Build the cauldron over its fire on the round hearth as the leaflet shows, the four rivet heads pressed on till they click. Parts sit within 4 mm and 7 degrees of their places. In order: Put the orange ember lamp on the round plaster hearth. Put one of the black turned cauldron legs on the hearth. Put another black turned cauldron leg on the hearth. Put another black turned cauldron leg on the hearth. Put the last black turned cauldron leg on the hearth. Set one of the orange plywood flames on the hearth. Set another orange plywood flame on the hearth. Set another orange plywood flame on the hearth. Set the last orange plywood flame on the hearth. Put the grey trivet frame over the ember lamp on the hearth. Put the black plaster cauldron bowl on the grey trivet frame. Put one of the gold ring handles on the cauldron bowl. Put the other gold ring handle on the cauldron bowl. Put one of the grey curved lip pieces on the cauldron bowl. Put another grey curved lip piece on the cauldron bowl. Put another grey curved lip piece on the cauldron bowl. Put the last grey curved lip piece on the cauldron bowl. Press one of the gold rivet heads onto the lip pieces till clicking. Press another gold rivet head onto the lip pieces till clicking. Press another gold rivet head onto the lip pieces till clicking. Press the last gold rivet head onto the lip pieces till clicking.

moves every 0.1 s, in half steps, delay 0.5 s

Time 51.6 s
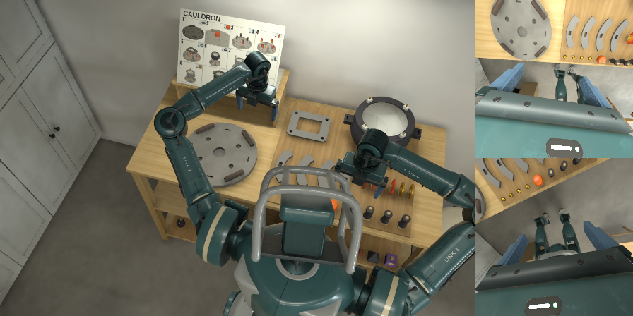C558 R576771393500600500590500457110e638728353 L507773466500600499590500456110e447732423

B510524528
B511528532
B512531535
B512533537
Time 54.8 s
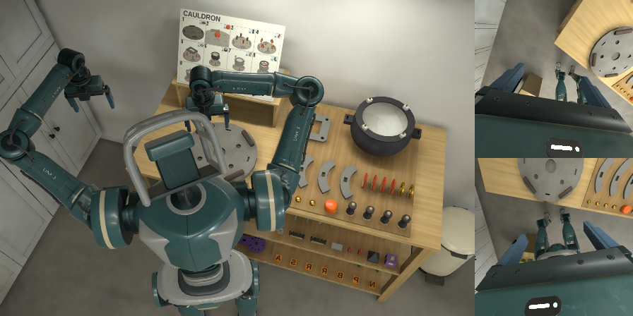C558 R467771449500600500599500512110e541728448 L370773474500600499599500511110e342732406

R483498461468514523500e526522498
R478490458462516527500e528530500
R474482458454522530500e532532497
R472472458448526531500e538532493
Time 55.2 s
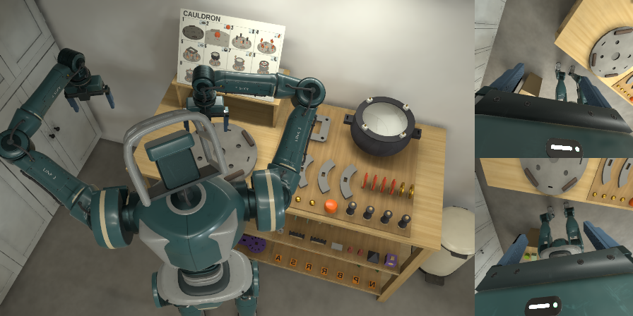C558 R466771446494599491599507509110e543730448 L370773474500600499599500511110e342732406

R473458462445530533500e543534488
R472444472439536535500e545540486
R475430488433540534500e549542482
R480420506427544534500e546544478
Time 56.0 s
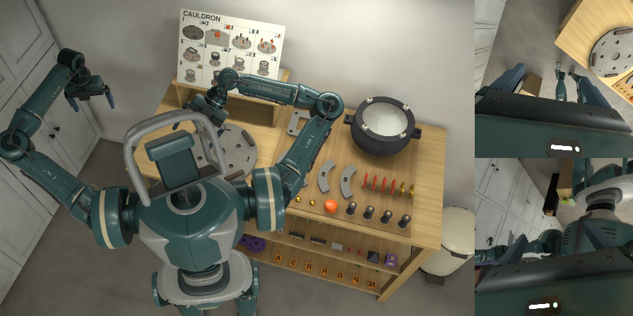C558 R455759430442559445581537454110e557743445 L370773474500600499599500511110e342732406

R543454627402558523500e548536450
R560480641399558521500e549532444
R577512644397556519500e547530440
R593546643395556519500e545524436
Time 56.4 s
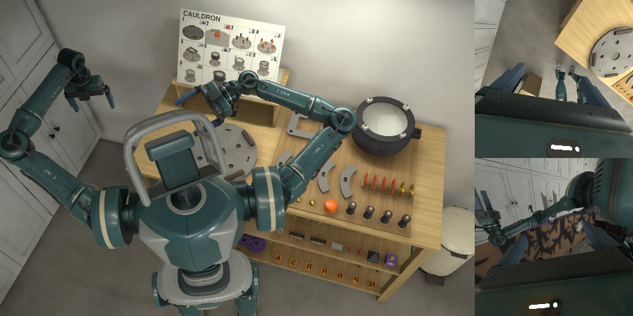C558 R453741439413508452548510413110e568752439 L370773474500600499599500511110e342732406

R606580629393554515500
R614610609393552513500
R617632580393552513500
R618648546395548511500
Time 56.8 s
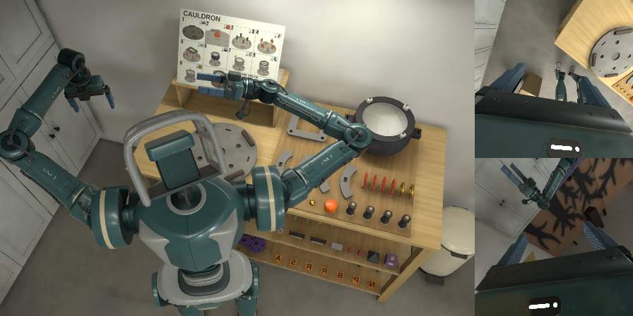C558 R464733467404474503512446417110e579760428 L370773474500600499599500511110e342732406

R626658513394548509500
R639656486400554505500
R653646461410558500500
R659626438417560497500
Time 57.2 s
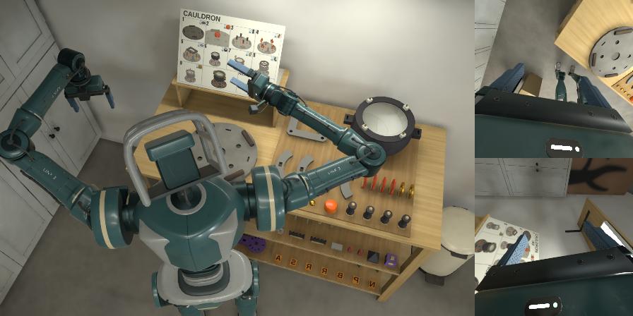C558 R487753493419490558499402482110e587763414 L370773474500600499599500511110e342732406

R651606417423560497500e505466419
R636588400431558496500e500464428
R621572389436556498500e496468432
R606554384442554497500e493470438
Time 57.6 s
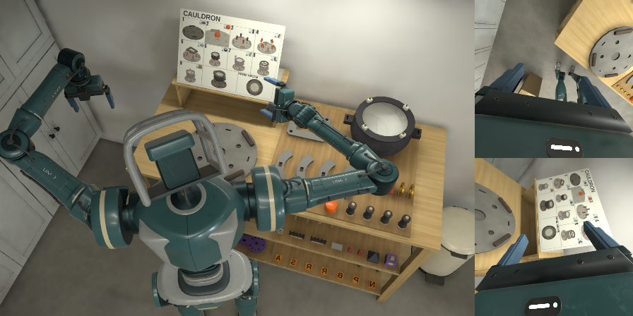C558 R517787494446540574513417555110e593761398 L370773474500600499599500511110e342732406

R588540384448550497500e489472447
R571528389454544498500e488472451
R557516397458540498500e488478457
R546508406464536497500e487480467
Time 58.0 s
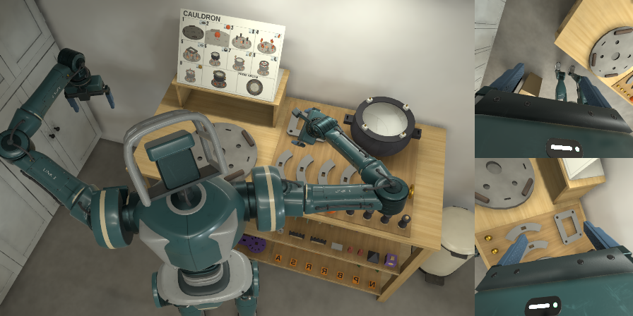C558 R548809474478580556544456579110e594754379 L370773474500600499599500511110e342732406

R535504419470530497500e489484469
R526500433476524498500
R518498450480518500500
R513498465486514499500
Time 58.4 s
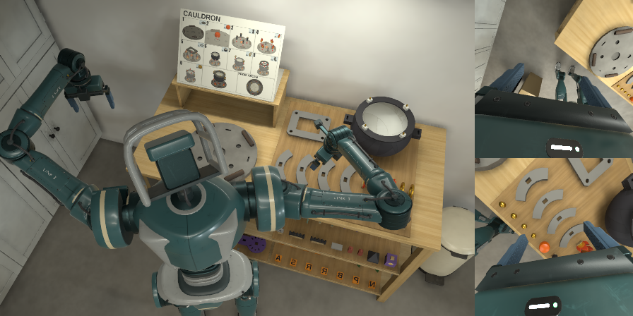C558 R566817449494596527571485568110e592748366 L370773474500600499599500511110e342732406

R508500479492508499500
R501500492
R500500498
hold
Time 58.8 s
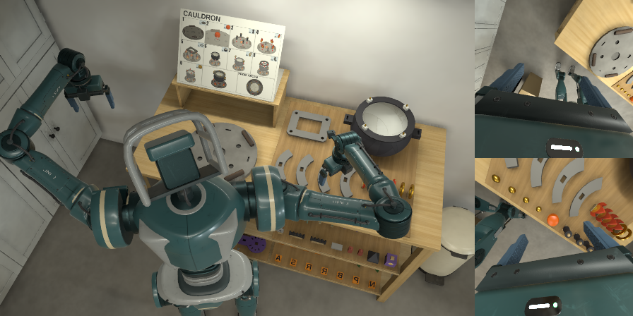C558 R574818432499600505585498553110e589744358 L370773474500600499599500511110e342732406

hold
R500510500500500500460 L499500492
R500524500500500500460 L498500482
R502544500500500500461 L495500468
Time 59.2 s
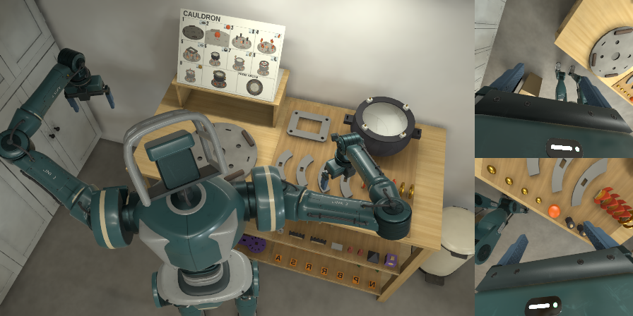C558 R575818428500600500587500549110e588742357 L370773474500600499599500511110e342732406

R502564498 L492500455
R504580496e511516529 L491498443
R504590498e513522537 L492500434
R502590498500500500500e514522543 L492500426
R502584496e512522543 L489500423
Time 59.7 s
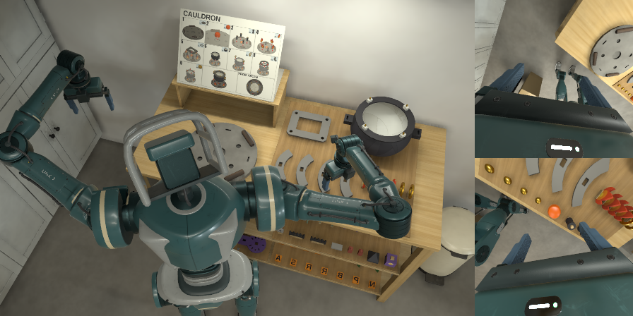C558 R575822428500600500587500549091e588742357 L370773471500600499599500511110e341732404

R502570498 L487500421
R502554498500500498500 L489500423
R500538498 L489500425
R500522500 L490500429
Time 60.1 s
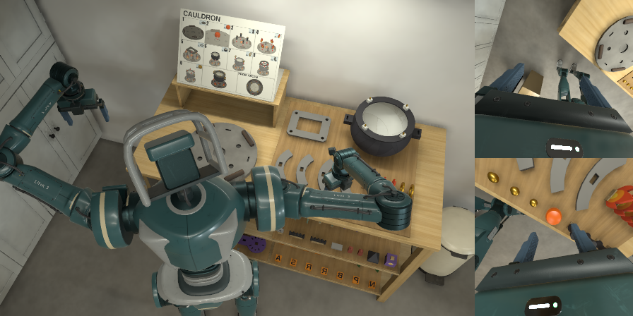C558 R575840427499600500587501549066e591745364 L368773458500600500599500511110e335735394

R500510500 L491500439
L494500448
L495500464
L496500478
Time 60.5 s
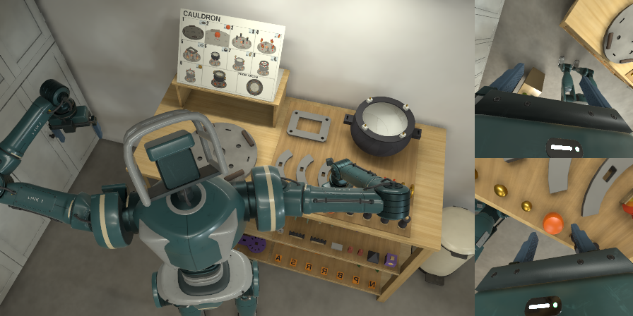C558 R576854427500600499587501549066e593749373 L365773440500600500599500511110e329742381

L499500490
hold
L500500500
hold
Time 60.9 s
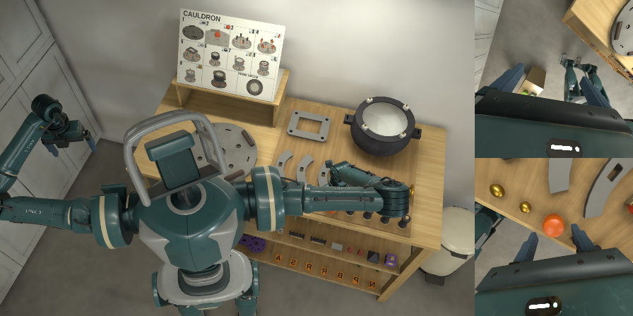C558 R576856427500600500587500549066e594751375 L363773428500600500599500511110e326750371

hold
R500508500498500502500
R500518500
R500524500500500502500
R500526500
R498524500
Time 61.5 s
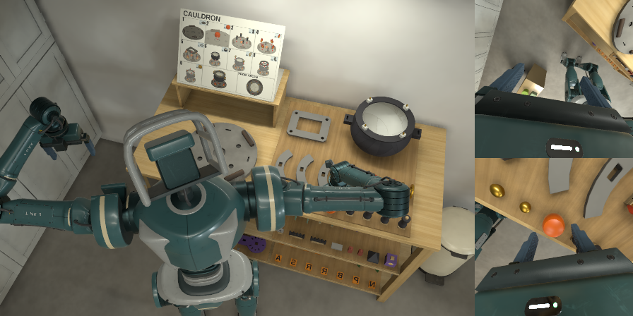C558 R576856427500600500587500549066e594751375 L363773426500600499599500511110e326751369

R500520500
R500512500
hold
hold
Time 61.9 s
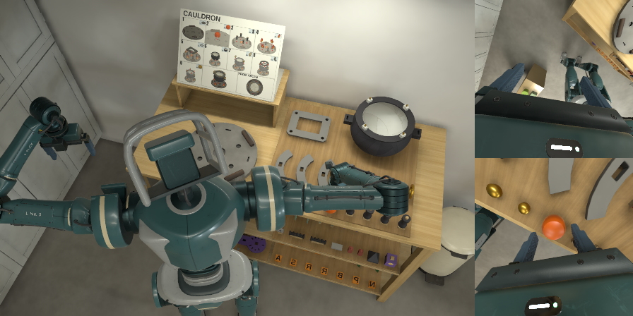C558 R576860427498600499587502549066e594752377 L363773426500600499599500511110e326751369

R500500500500500500460
R500500500500500500460
R500500500500500500460
R500500500500500500460
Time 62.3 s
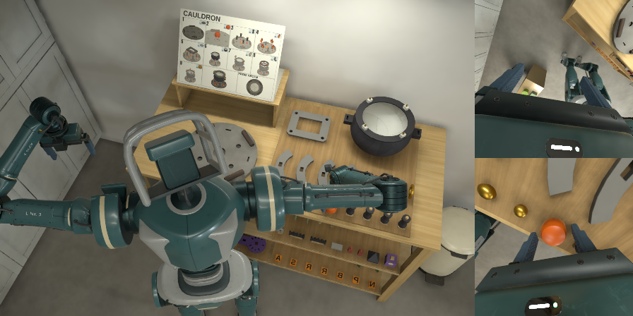C558 R575864427498600499587502548066e594754380 L363773426500600499599500511110e326751369

R500500500500500500490
R500500500500500500490
R500500500500500500490
hold
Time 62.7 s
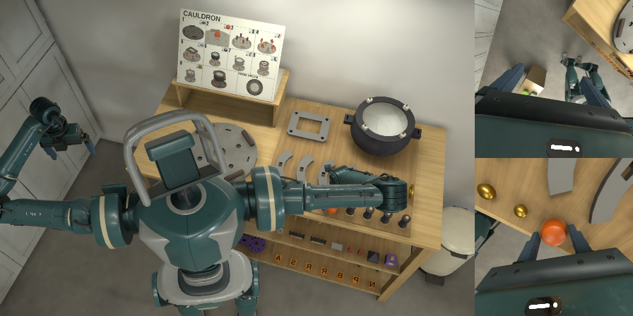C558 R575864427498600499587502548052e594754380 L363773426500600499599500511110e326751369

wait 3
R500486500
R498472502
R487462515
R472460528
R452466548 L500500500
R433476566
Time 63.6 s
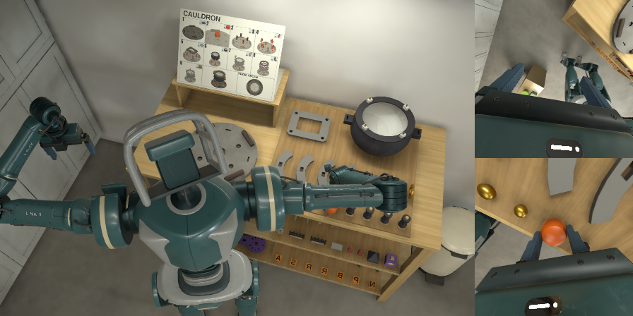C558 R575864427498600499587502548048e594754380 L363773426500600499599500511110e326751369

R422484573
R418490573
R418492569
R414492568
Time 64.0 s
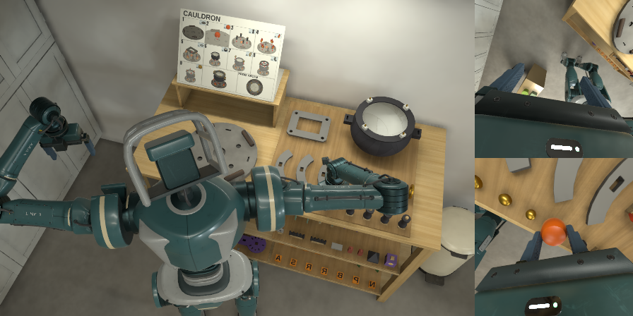C558 R571855431499600499587502548048e594752378 L363773426500600499599500511110e326751369

R411494566
R409494564e466536589
R409492558
R407490556502500500500
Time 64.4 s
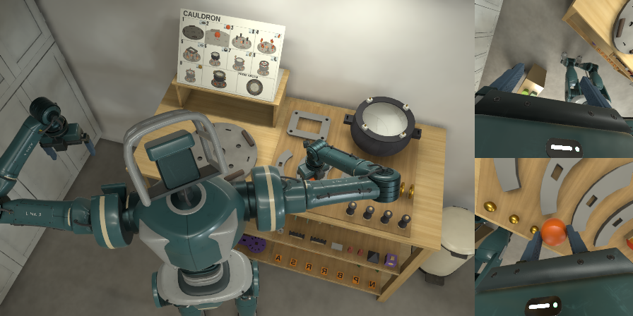C558 R554852447499600499587502549048e594761391 L363773426500600499599500511110e326751369

R404494552
R404494550
R404492546
R401492543e428514570
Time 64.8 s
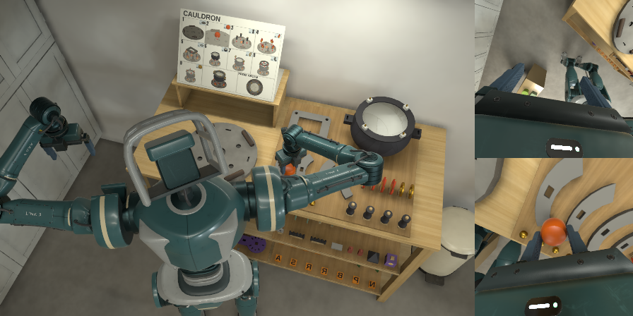C558 R535851461499600499587502549048e588771411 L363773426500600499599500511110e326751369

R399492541
R399492539
R399492535
R396494531
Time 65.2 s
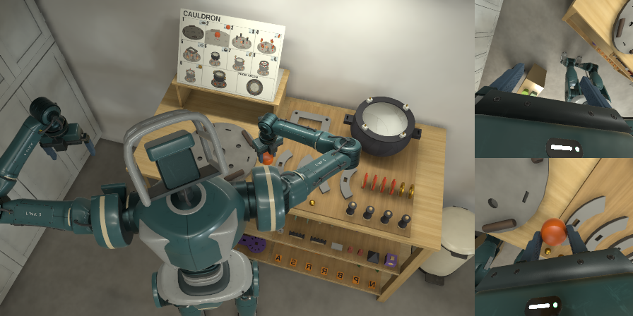C558 R513849473499600499587501549048e576777429 L363773426500600499599500511110e326751369

R400500529
R408508524e412506530
R429522516e431506518
R453532510
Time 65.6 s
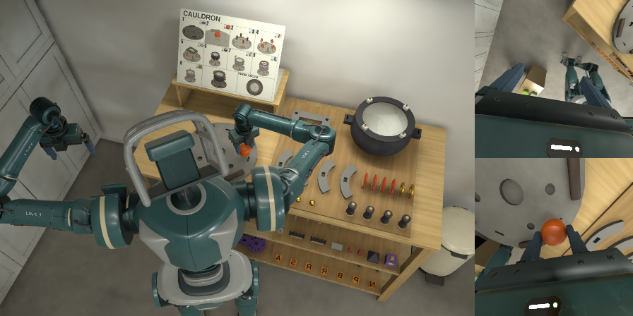C558 R491847482499600499587502549048e559781444 L363773426500600499599500511110e326751369

R478530506
R496524502
R502514500
hold
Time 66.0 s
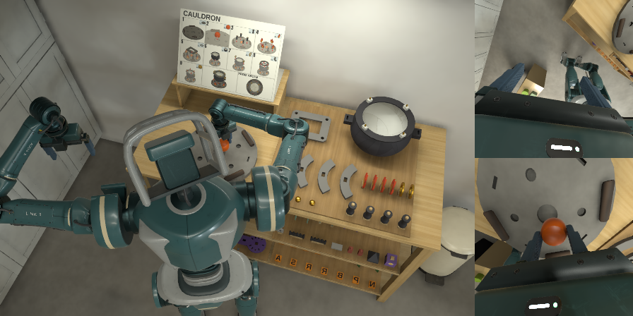C558 R470848487499600499587502549048e538783453 L363773426500600499599500511110e326751369

hold
hold
hold
R504512502
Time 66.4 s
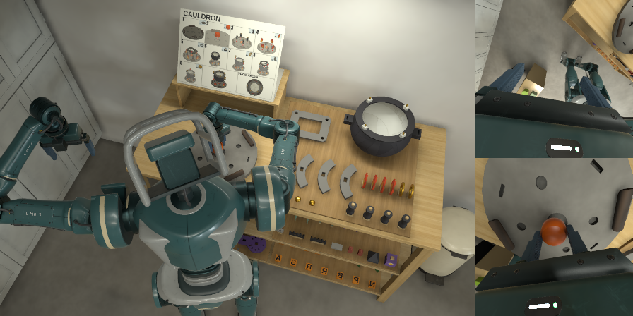C558 R466854488499600499587502549048e531786453 L363773426500600499599500511110e326751369

R506522501
R506522501
R504516502
R502510500500500498500
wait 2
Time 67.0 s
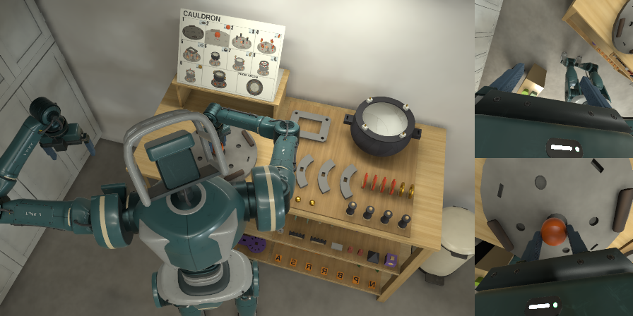C558 R466855489499600499587502549048e531786453 L363773426500600499599500511110e326751369

hold
R500502500
R500506500
R500510500
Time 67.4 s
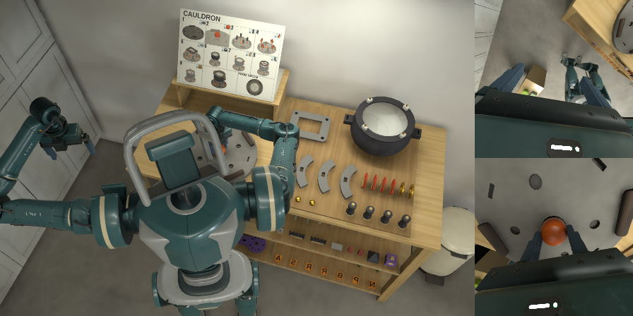C558 R467859489499600499587501549048e531788453 L363773426500600499599500511110e326751369

R500510500
R500510500
R500512500
R500512500
R500510500
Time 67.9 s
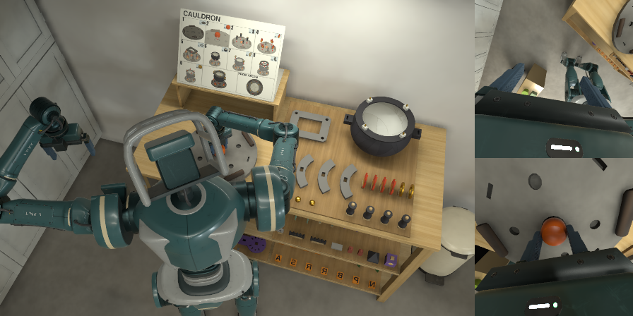C558 R467860489499600499587501549048e531788453 L363773426500600499599500511110e326751369

R500506500
hold
hold
R500500500
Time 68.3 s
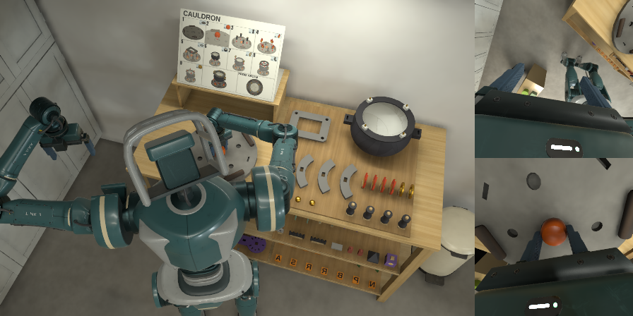C558 R467862489499600499587501549048e530790452 L363773426500600499599500511110e326751369

hold
hold
hold
R500500500500500500518
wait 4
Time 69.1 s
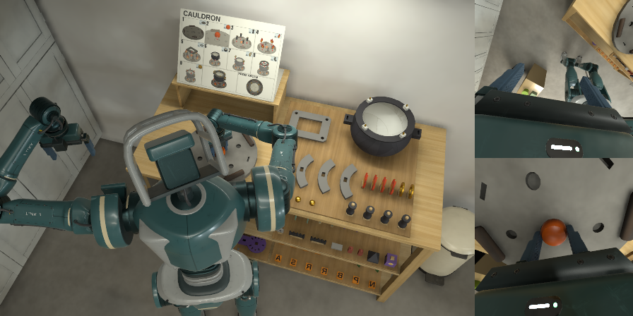C558 R467863489499600499587501549048e530790452 L363773426500600499599500511110e326751369

hold
R500490500
R500476500
R502460502
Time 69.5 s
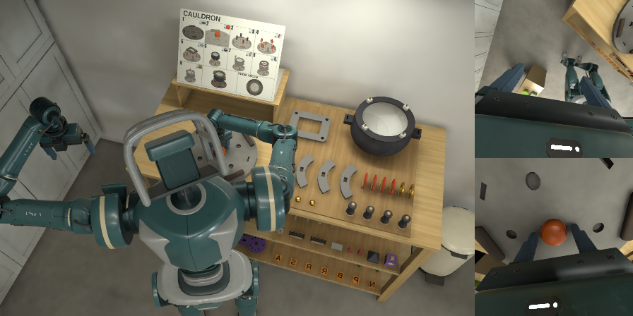C558 R467863489499600499587501549066e530790452 L363773426500600499599500511110e326751369

R506448501500500500477
R536450503500502500500
R568464502500506500500
R591476502500508500500
R600482499498510500500e582478475
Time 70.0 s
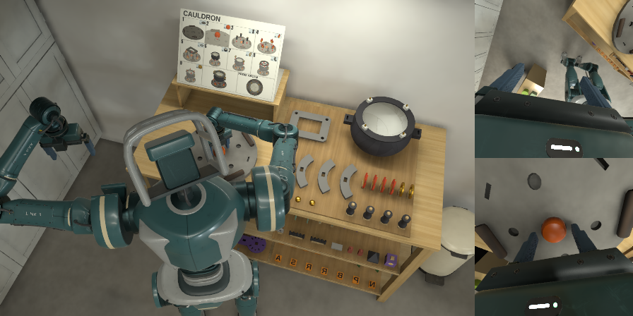C558 R467860489499600499587501549066e531789452 L363773426500600499599500511110e326751369

R606488495498512500500
R604492491500514500500
R605494485500516500500
R603494483498516500500
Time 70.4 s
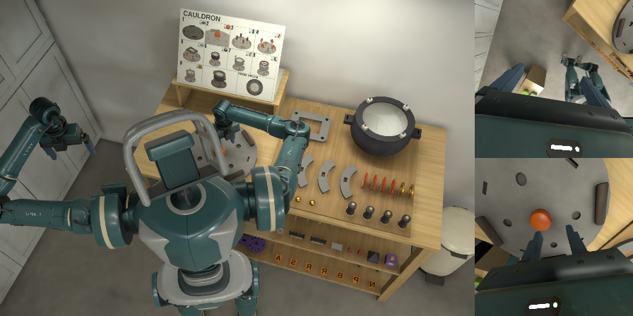C558 R478850489499600500589501546043e539785452 L363773426500600499599500511110e326751369

R603494479498518500500
R600492473500518500500
R600492467500518500500
R597492463500520500500e557468437
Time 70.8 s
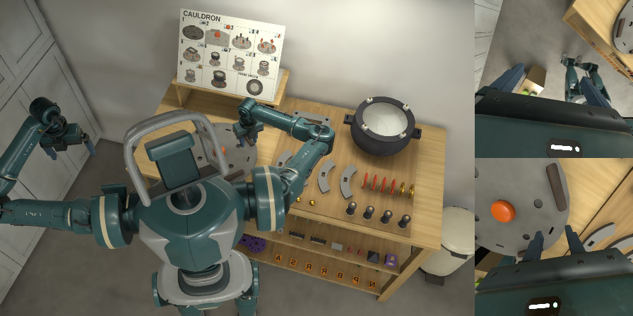C558 R501847488499600500593501537043e558781444 L363773426501600499599500511110e326751369

R595492460498520500500e552466433
R595492456498520498500
R592492450500520498500
R592492444500520500500
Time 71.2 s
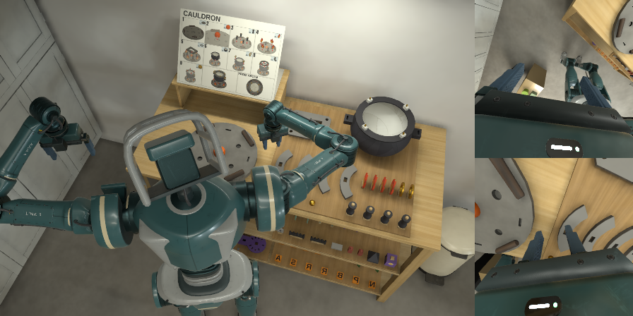C558 R523846482499600500597502524043e574777432 L363773426501600499599500511110e326751369

R585492440500520500500
R583492437500520500500
R581492433498518500500
R578492429498518500500
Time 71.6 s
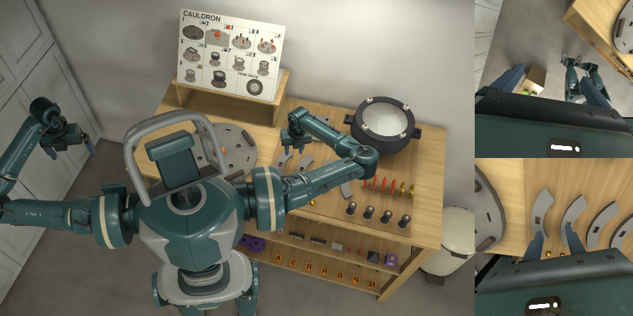C558 R544844473499600499600501509043e585771416 L363773426500600499599500511110e326751369

R574492425500516500500
R570492424500516500500
R565494418498514500500
R563496418500512500500e489466423
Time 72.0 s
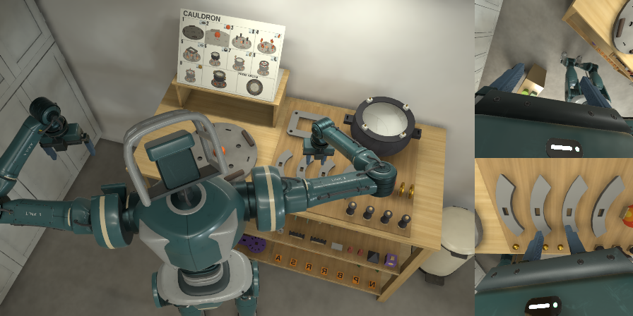C558 R563842459499600500600501494043e593763397 L363773426500600499599500511110e326751369

R559502419500510500500e486472427
R552508423500508500500
R537520439498506498500
R523528460498504498500
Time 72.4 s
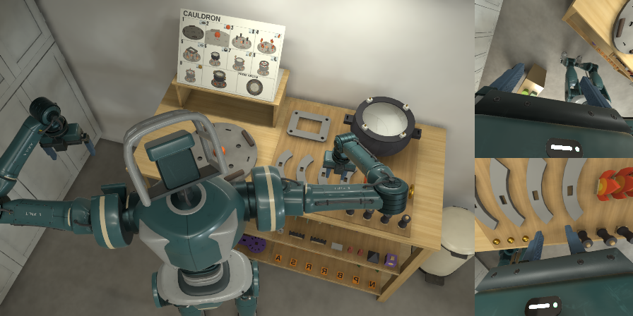C558 R579840443498600500598502481043e594754379 L363773426500600499599500511110e326751369

R512528481
R505522494
R500514500500500500500
hold
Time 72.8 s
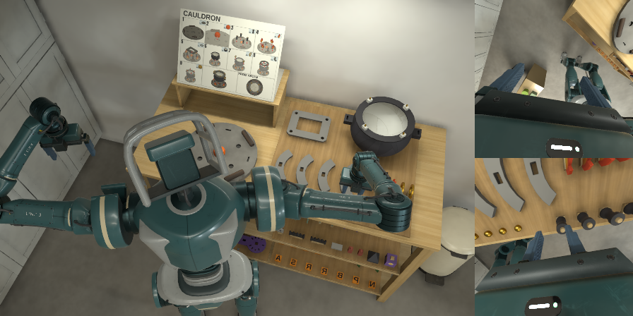C558 R591841425498600500597502474043e591746363 L363773426500600499599500511110e326751369

hold
hold
hold
R498510498
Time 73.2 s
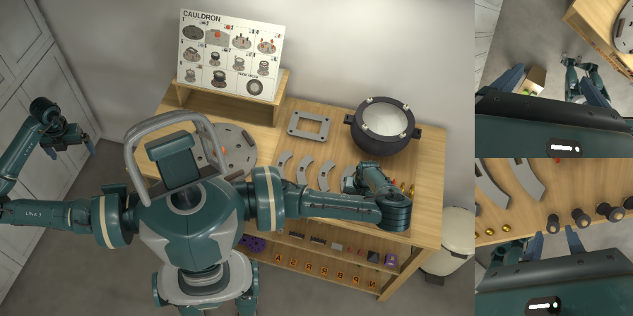C558 R594847422499600499596501473043e591746363 L363773426500600499599500511110e326751369

R498522498
R498530500
R500532500
R500530500
R500524500
R500514500
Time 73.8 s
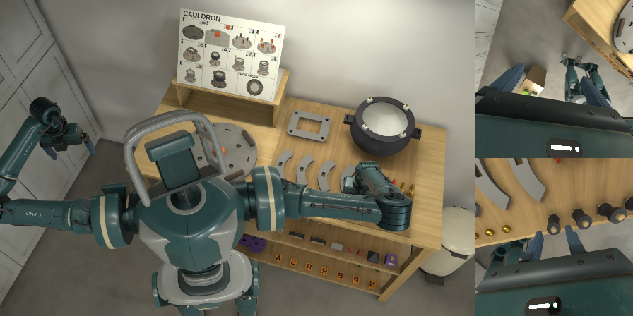C558 R593848422499600499596501473043e591746364 L363773426500600499599500511110e326751369

hold
hold
R500500500500500500460
R500500500500500500460
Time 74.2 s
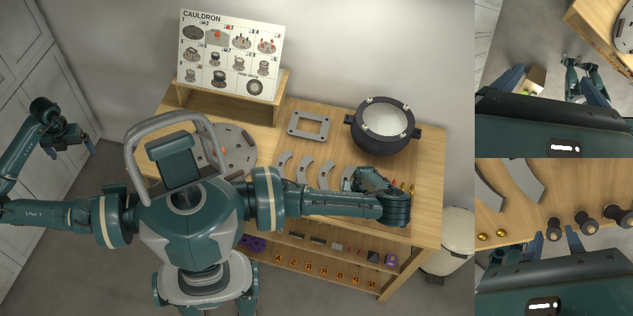C558 R593855422499600499596501473043e592748368 L363773426500600499599500511110e326751369

R500500500500500500460
hold
hold
hold
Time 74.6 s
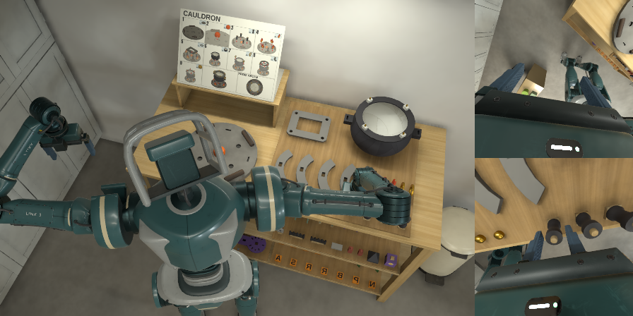C558 R593857422499600499596501473043e593749369 L363773426500600499599500511110e326751369

R500486500
R500470500
R500450500500502500500e491486469
R496438504e491490465
R490444521
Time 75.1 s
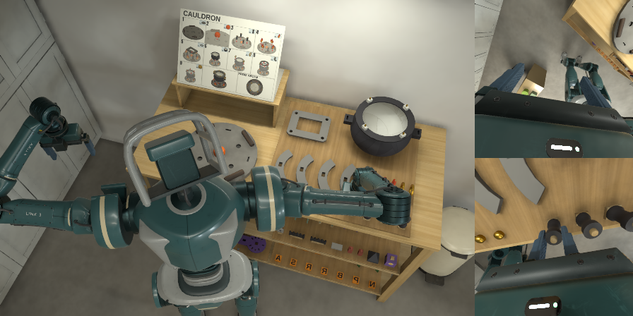C558 R593857422499600499596501473029e593749369 L363773426500600499599500511110e326751369

R478460542
R460474566
R445484581
R437492588
